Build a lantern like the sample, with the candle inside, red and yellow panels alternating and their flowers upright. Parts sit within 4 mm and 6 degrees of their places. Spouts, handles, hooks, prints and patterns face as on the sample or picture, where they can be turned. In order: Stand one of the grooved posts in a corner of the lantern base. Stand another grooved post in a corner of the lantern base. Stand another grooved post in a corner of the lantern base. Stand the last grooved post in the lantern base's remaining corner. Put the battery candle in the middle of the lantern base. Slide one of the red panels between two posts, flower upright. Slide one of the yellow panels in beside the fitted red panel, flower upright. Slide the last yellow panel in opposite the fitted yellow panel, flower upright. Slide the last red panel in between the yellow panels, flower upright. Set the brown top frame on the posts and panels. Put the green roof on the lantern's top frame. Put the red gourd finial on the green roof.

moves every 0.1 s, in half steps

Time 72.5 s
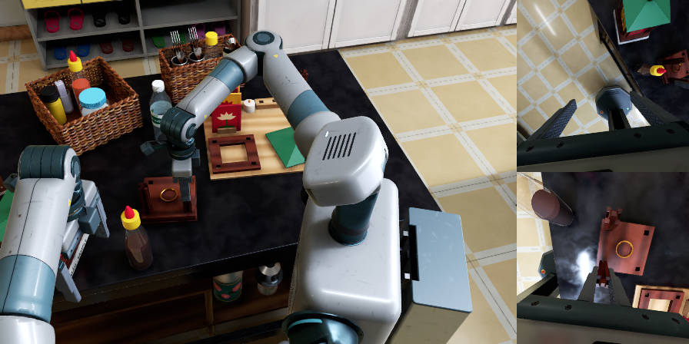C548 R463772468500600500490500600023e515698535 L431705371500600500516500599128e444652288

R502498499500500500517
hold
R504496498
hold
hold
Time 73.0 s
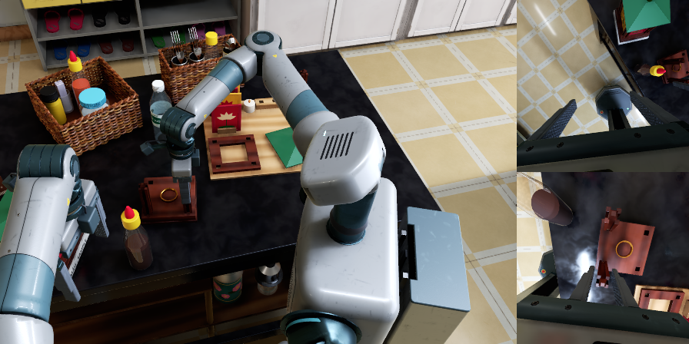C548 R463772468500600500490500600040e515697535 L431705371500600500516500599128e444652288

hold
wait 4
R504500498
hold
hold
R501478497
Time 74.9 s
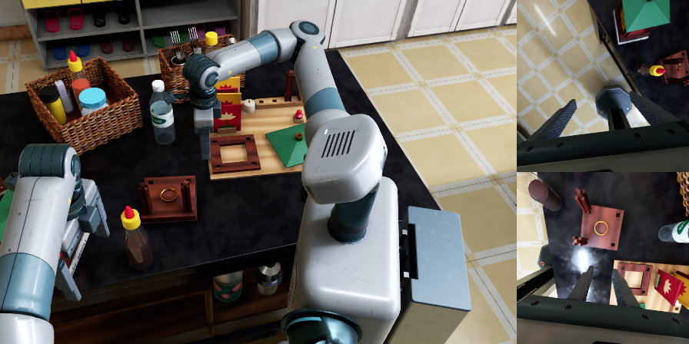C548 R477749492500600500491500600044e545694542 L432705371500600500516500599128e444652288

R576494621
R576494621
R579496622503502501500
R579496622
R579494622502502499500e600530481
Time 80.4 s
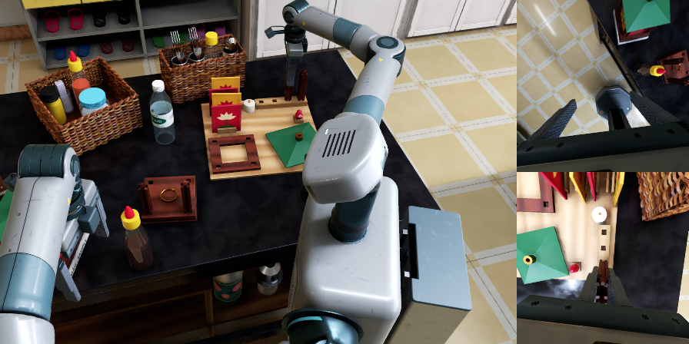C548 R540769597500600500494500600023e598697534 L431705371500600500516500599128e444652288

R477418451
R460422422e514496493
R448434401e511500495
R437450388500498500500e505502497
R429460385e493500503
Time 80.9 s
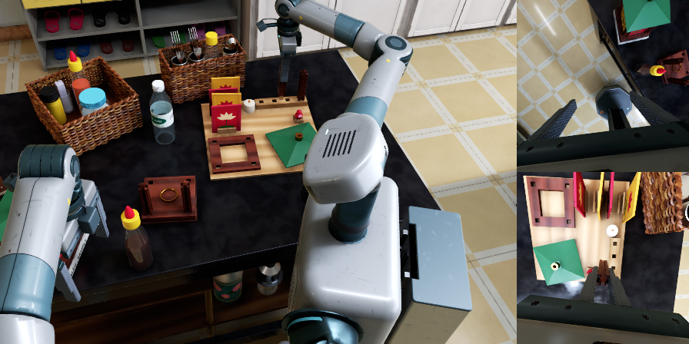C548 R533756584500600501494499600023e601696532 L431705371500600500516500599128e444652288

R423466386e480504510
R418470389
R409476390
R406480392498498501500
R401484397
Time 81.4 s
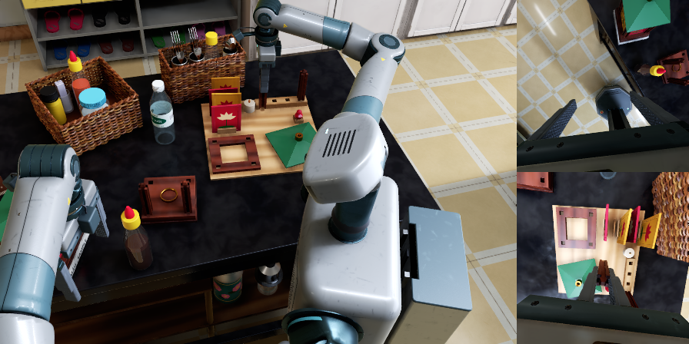C548 R514749560500600501493499600023e595696535 L431705371500600500516500599128e444652288

R400486399
R398490403
R395494406
R392496410498498501500
R390498411
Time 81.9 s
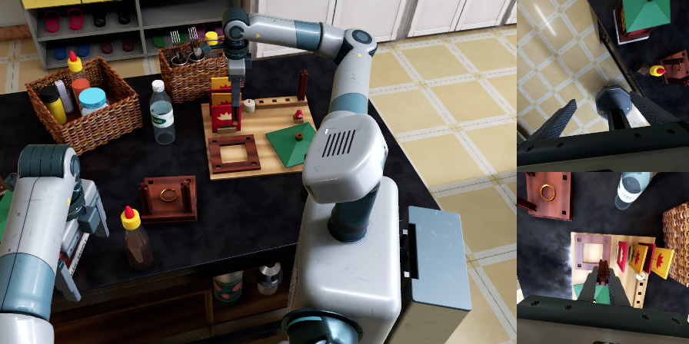C548 R495748542500600501493499600023e576697541 L431705371500600500516500599128e444651288

R390498411
R391500413500498500500
R391498413
R391498413
R390498411e362508491
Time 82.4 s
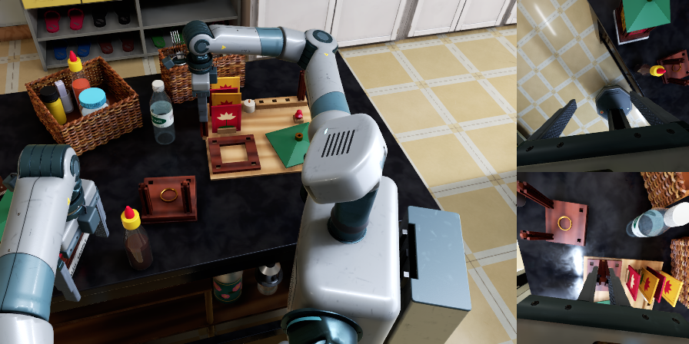C548 R469748522501600500491500600023e549700543 L431705371500600500516500599128e444651288

R389498412e363506484
R389500413e364502475
R391500413501498502500
R394504413
R398510418
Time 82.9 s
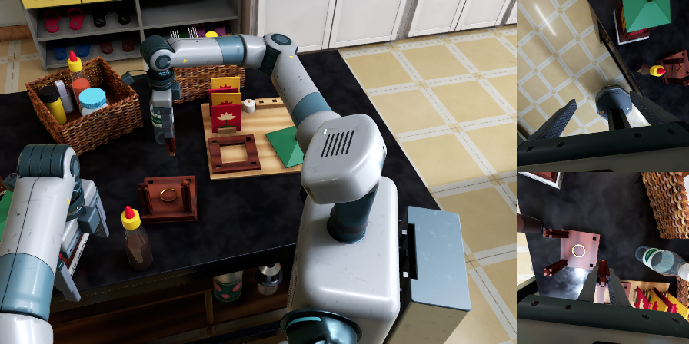C548 R446749505501600501491500600023e521701537 L431705371500600500516500599128e444651288

R413520431
R431528444
R456532464
R476530478
R492522488
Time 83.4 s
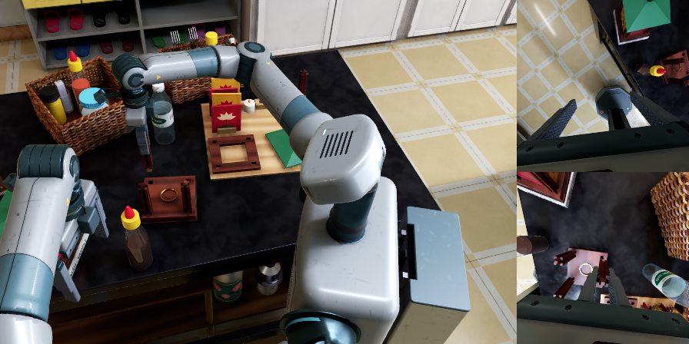C548 R432754494501600501490499600023e507704531 L431705371500600500516500599128e444651288

hold
hold
R501498497
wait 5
R503496496
hold
hold
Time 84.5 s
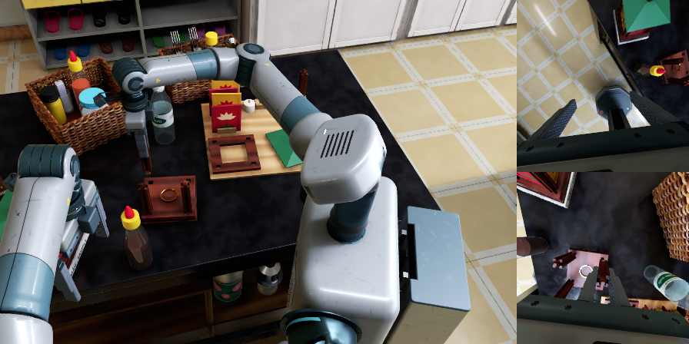C548 R432756494500600501490499600023e506705531 L431705371500600500516500599128e444651288

R504516498
R504534498
R504548498
R503548496
R503542496
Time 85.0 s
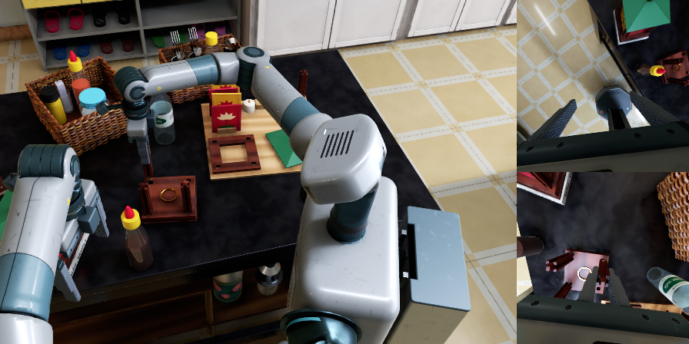C548 R432764494500600501490499600023e507708531 L431705371500600500516500599128e444651288

R503534496
R503534496
R502534499
R502538499
R502544499
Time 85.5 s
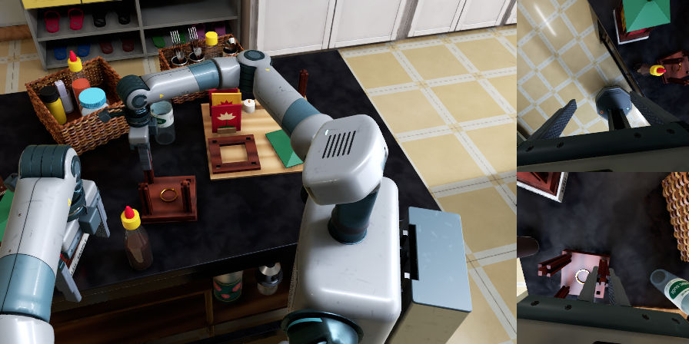C548 R432770494500600501490499600023e508710531 L432705371500600500516500599128e444651288

R502538499
hold
R502522499
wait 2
R502512499
R502504499
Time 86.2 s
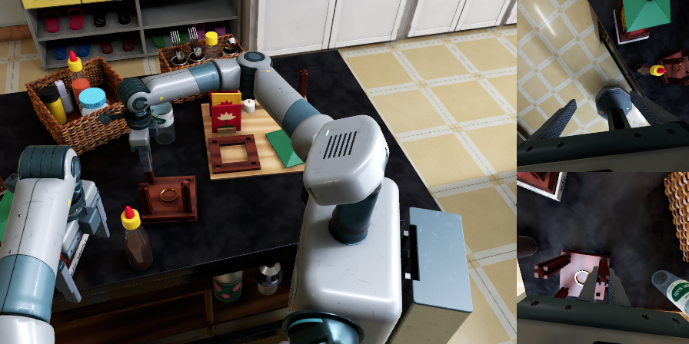C548 R432771494500600501490499600023e508711531 L432705371500600500516500599128e444652288

R502500499
R502498499499500498517
hold
R503494496
hold
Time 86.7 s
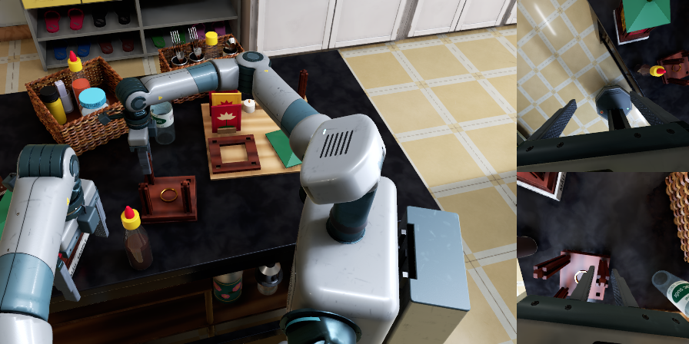C548 R432771494501600500490500600040e508711531 L431705371500600500516500599128e444651288

R503494496
hold
hold
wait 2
R503476496e492486497
R503452496
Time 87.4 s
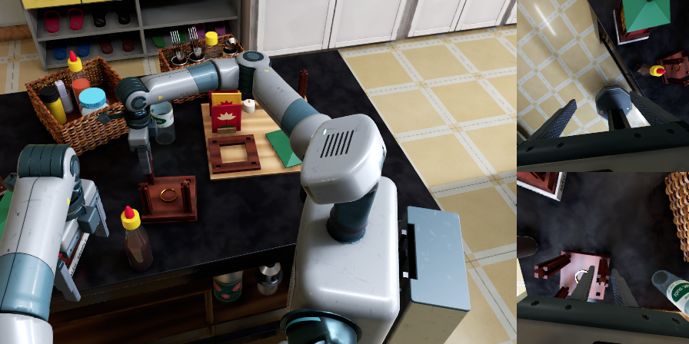C548 R432771494501600500490500600040e508711531 L431705371500600500516500599128e444651288

R502418499
R508396503500498500504
R530392521
R557408546
R585440570
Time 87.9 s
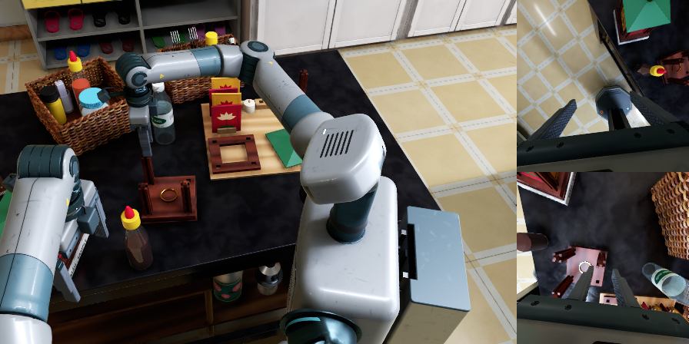C548 R436752497500600500489500599044e510703533 L431705371500600500516500599128e444651288

R603466584
R610484591500498500500
R610492591
R610494591
R610496589502498499500
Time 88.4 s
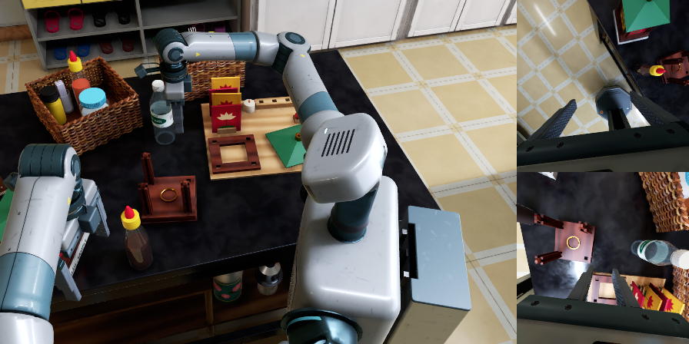C548 R457748516500600500489500599044e536701541 L432705371500600500516500599128e444651288

R610494591
R610494591
R611494593
R610496591500498500500
R610494591
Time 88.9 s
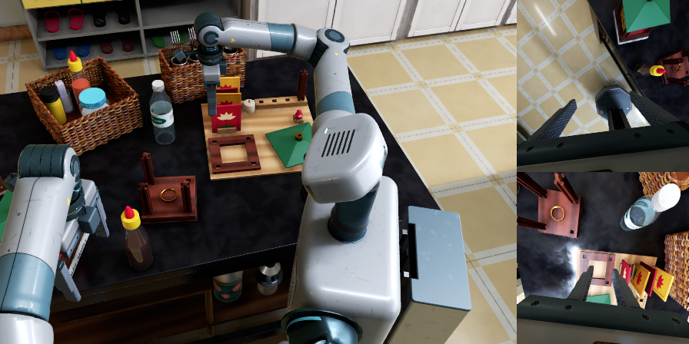C548 R480747535500600500488500599044e563699543 L431705371500600500516500599128e444651288

R610494591e605492487
R611494593e594496484
R610496591502498499500e592500480
R611496593
R610496591
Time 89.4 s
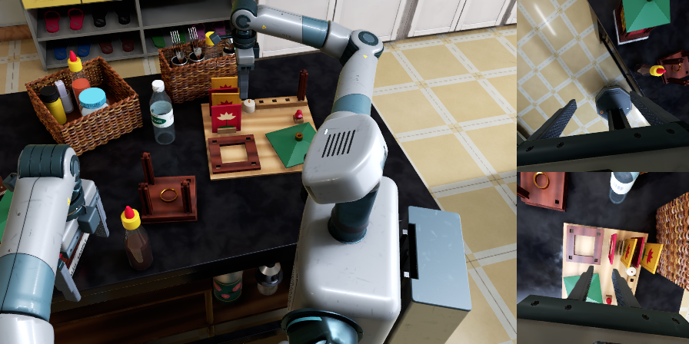C548 R502747555500600500486500599044e584697539 L431705371500600500516500599128e444652288

R610494591500498500500
R610494591
R610494591
R611494593502498499500e546496480
R611494593e535502485
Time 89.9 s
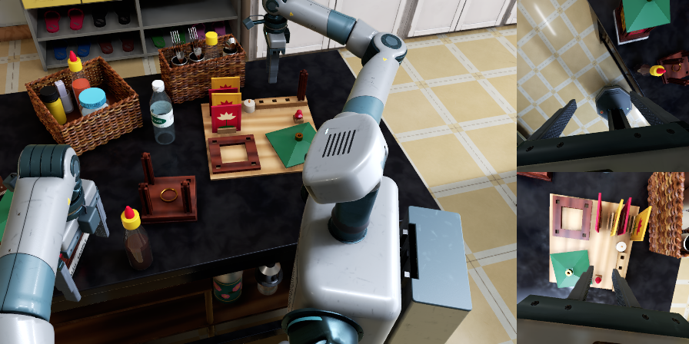C548 R525746575499600499485500599044e598695534 L431705371500600500516500599128e444652288

R610496591
R610500589
R605506585502498499500
R591516574
R572526558
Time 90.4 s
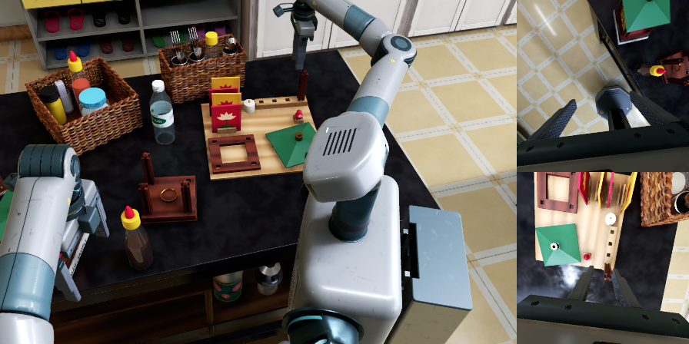C548 R545747592499600499484500599044e603695531 L431705371500600500516500599128e444651288

R548532539e500508500
R528530522
R513520509
hold
R504502498
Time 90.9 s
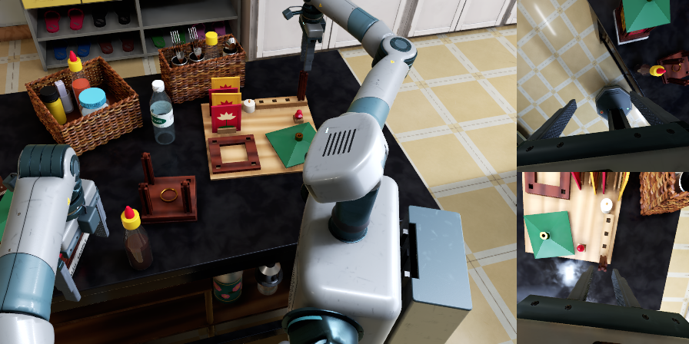C548 R552753599500600500484500599044e604696531 L431705371500600500516500599128e444652288

hold
hold
hold
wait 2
R501510497
R501526497
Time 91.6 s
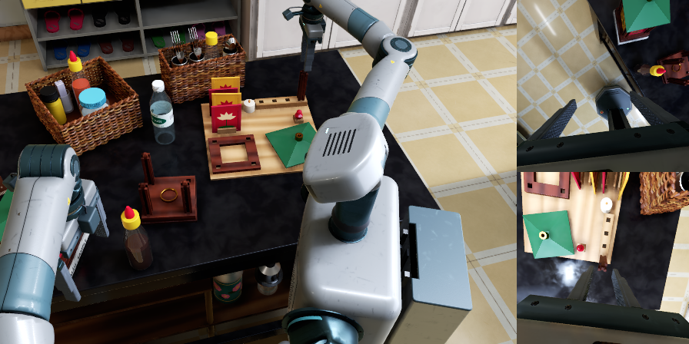C548 R553754599500600500484500599044e604696531 L431705371500600500516500599128e444651288

R501544497
R501558497
R501564497
R501566497e495516504
R503554496
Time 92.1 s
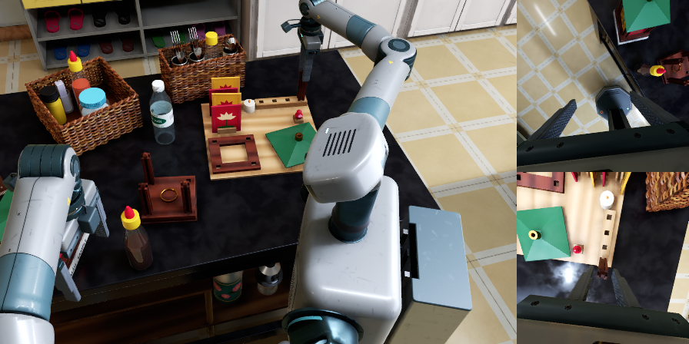C548 R552765599500600500484500599044e604697531 L431705371500600500516500599128e444652288

R501542497
R503524496
hold
hold
R501498497500500500460
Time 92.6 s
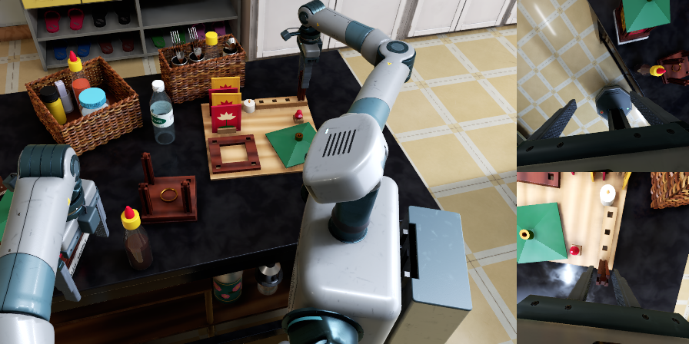C548 R552771599500600500484500599044e604699531 L431705371500600500516500599128e444652288

R501496497500500500460
R501496497500500500468
hold
hold
hold
R504476498
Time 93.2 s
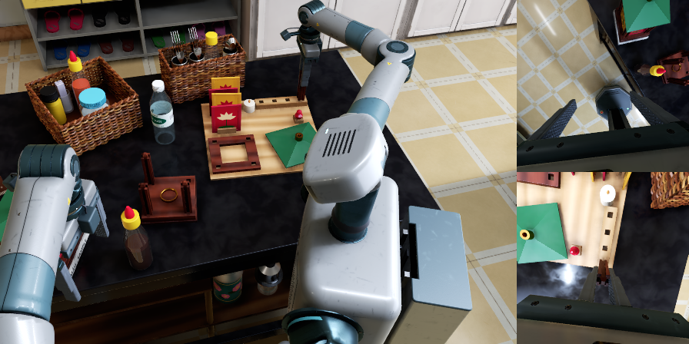C548 R552771599500600500484500599023e604699531 L431705371500600500516500599128e444652288

R500454496
R487428482
R470414461e500492500
R446428435
R426452411500502500500
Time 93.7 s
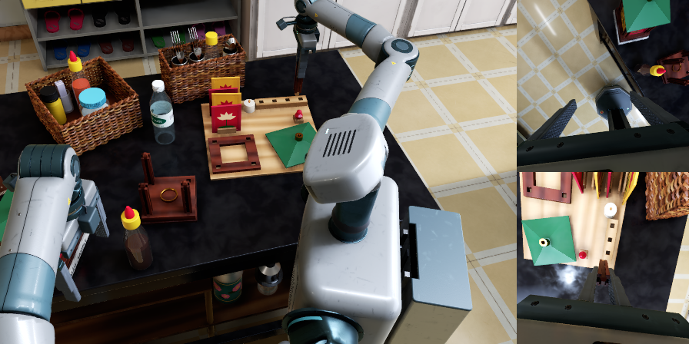C548 R547758592500600501484499599023e605697530 L431705371500600500516500599128e444652288

R413476398
R405490390e487500506
R404496389498502501500e477508513
R403498387
R403498387498502501500
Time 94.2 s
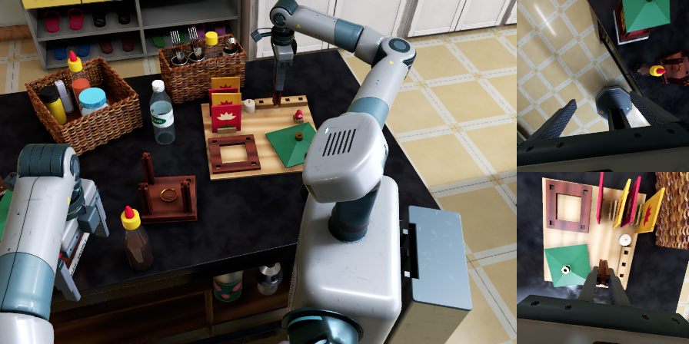C548 R527756571500600501485499599023e603697531 L431705371500600500516500599128e444651288

R403500387498502501500
R401498386e443506525
R401498388498502501500e432510528
R403498387
R404496389498502501500
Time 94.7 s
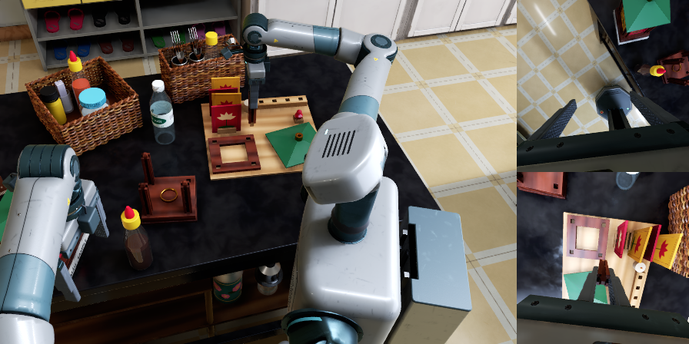C548 R506756548500600501487499599023e592698536 L431705371500600500516500599128e444652288

R406496388
R404496389498502501500
R404498389
R404498389500502500500
R404498389500502500500
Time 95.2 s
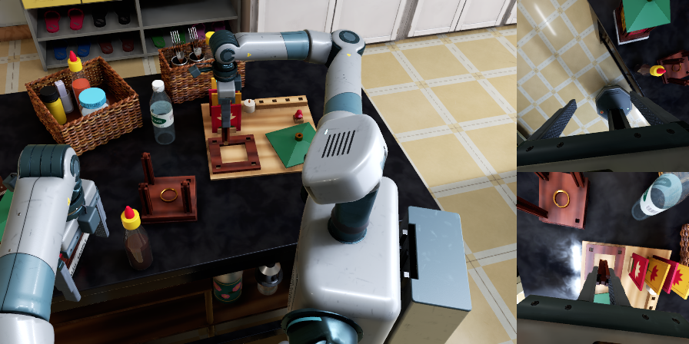C548 R486756525501600501488499599023e571699542 L431705371500600500516500599128e444652288

R406496388
R407496389498502501500
R409496393e365506496 Le499500503
R418498404
R431496418
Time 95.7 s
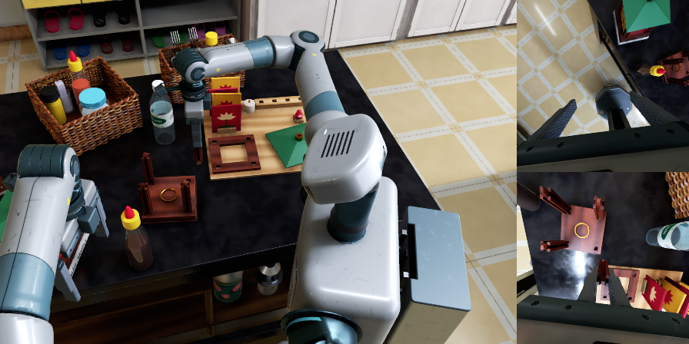C548 R467756504501600500489500599023e544701542 L431705371500600500516500599128e444651288

R450496438501502502500
R466496457
R481498474
hold
hold
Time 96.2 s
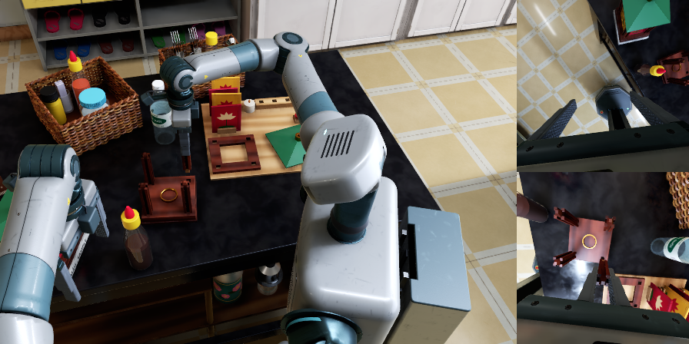C548 R461756497500600501490499600023e532701540 L431705371500600500516500599128e444651288

hold
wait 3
R501516497
R501534497
R504548498
R502548499
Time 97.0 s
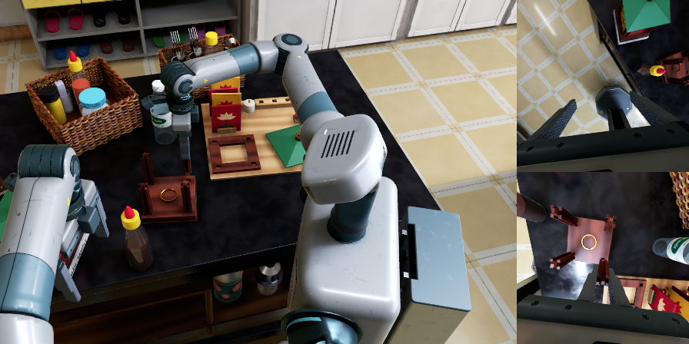C548 R460760497500600501490499600023e532703540 L431705371500600500516500599128e444651288

R504542498
R501534497
R503532496
R501534497
R501538497
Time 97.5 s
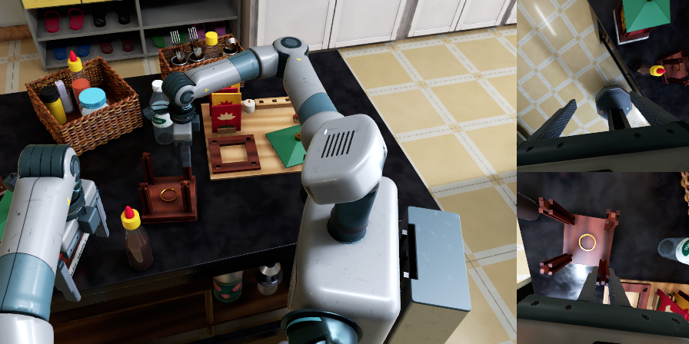C548 R461768497500600501490499600023e533705541 L431705371500600500516500599128e444651288

R502542499
R502534499
hold
R502522499499500498500
hold
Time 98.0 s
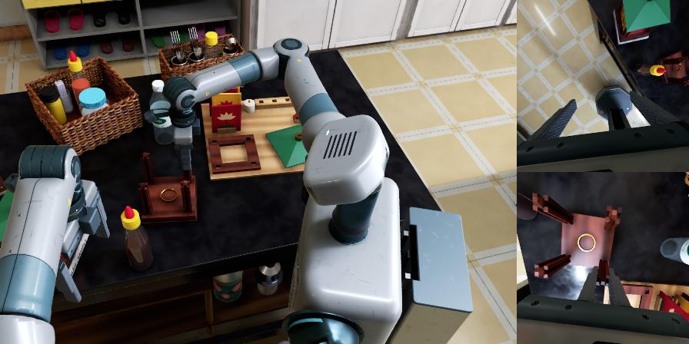C548 R461771497500600500490500600023e533706541 L432705371500600500516500599128e444651288

hold
hold
R504512498
R504504498
R504500498
R504498498500500500517
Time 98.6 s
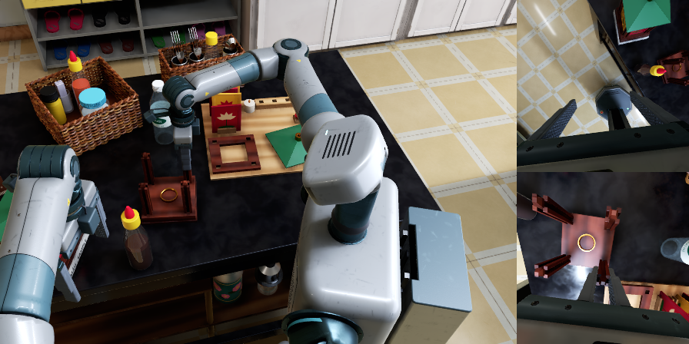C548 R460771497500600500490500600023e533706541 L431705371500600500516500599128e444651288

hold
R503494496500500500500
hold
hold
hold
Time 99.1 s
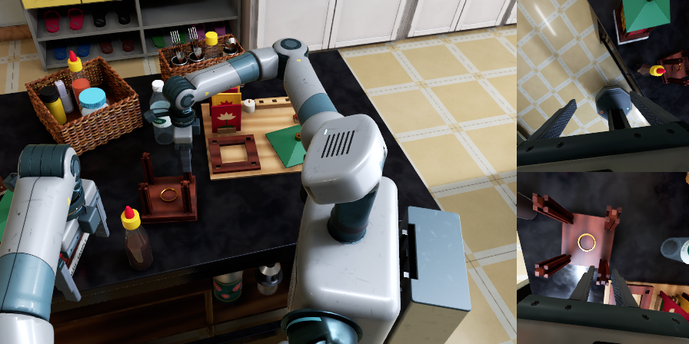C548 R461771497500600500490500600040e533706541 L432705371500600500516500599128e444651288

hold
hold
hold
hold
R502478499
R502454499e493484499
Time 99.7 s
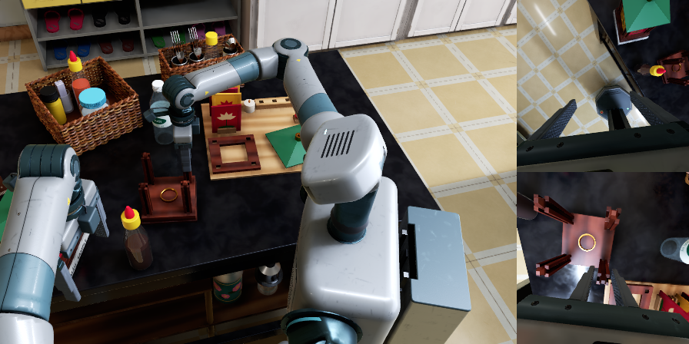C548 R461770497500600500490500600040e533706541 L431705371500600500516500599128e444651288

R502418499e491470500
R506394504
R520394533500496500500
R537414567500492500505
R554450598500490500500
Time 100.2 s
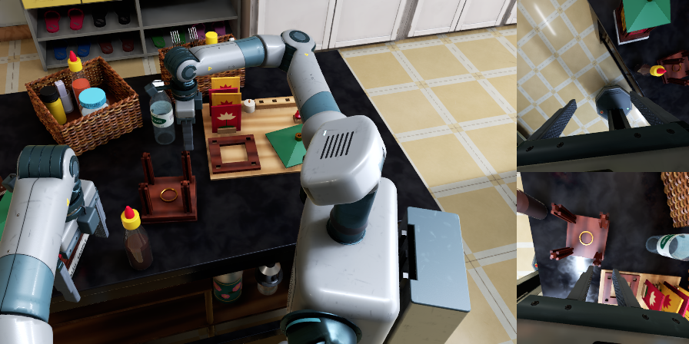C548 R464751504500600500488500599045e537700541 L431705371500600500516500599128e444651288

R564478618500490500500
R567496625502490499500
R568504627502490499505
R567506625502490499500
R568506627502490499500
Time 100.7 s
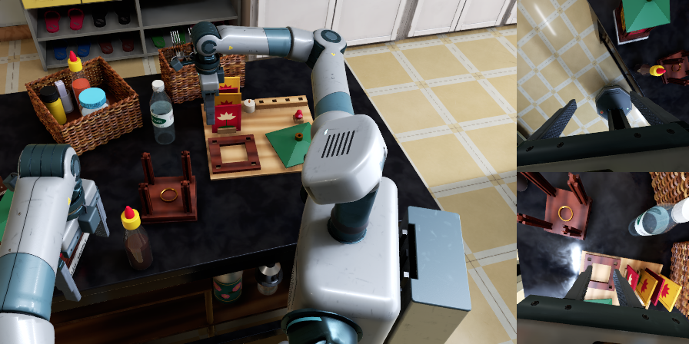C548 R477751530500600500480500598050e558700543 L431705371500600500516500599128e444651288

R568506627502490499500
R569506629502490499504
R568506627502488499500
R568506627503488501507
R566506628503490501500
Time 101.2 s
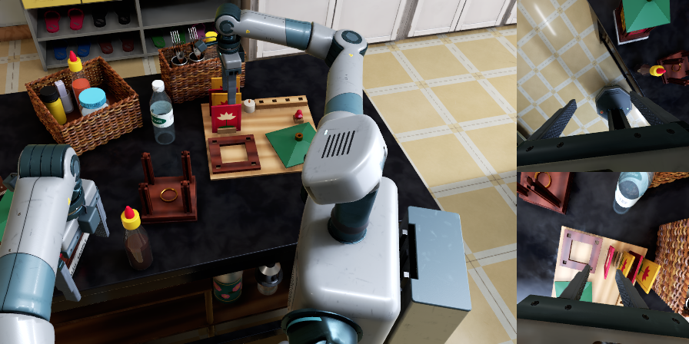C548 R489752554500600499473501596061e572699541 L431705371500600500516500599128e444652288

R566506628503490501500
R566510624502490499500
R564516618502490499500e509504500
R556524602502492499500e503506501
R544532583503492501500e499508503
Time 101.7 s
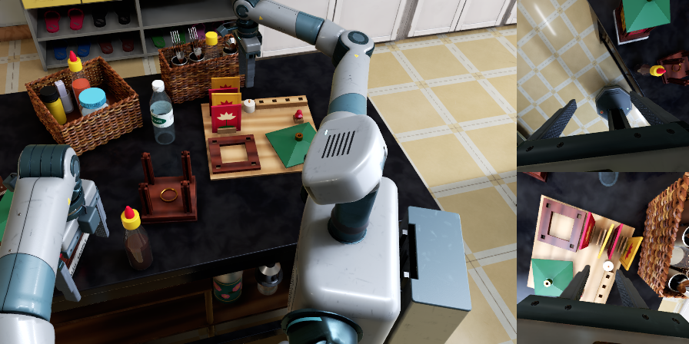C548 R503756582500600499466501594061e577698540 L431705371500600500516500599128e444652288

R528536553
R517534530
R508522512
hold
hold
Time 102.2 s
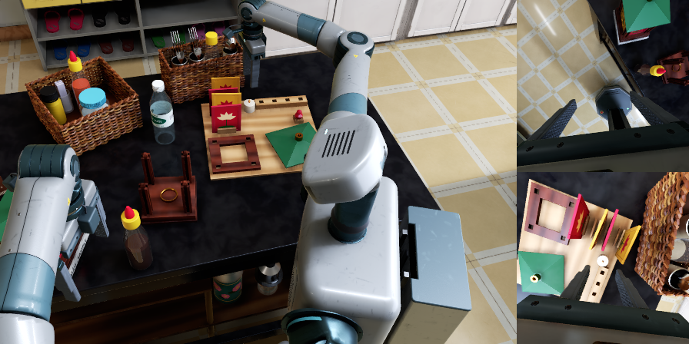C548 R506762587500600500465500593061e577699540 L431705371500600500516500599128e444652288

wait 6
R501498497
hold
hold
R501514497
R500532496
R500554496
